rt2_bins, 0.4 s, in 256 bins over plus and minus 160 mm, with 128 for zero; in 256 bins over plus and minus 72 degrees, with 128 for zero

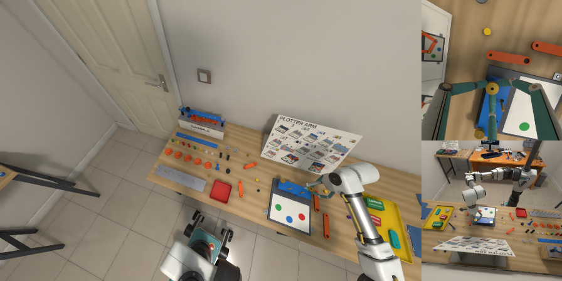R 629 -389 874, 0 0 -100, -99 15 0, 22, tips 0 -16 199, 15 9 199, -15 10 199. Base. Camera 237 22 1681, 44 24 -87, 47 -88 -1

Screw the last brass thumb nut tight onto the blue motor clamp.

0 128 128 122 128 128 128 244 128 127 128 128 128 128 128 128 128 128 128 128
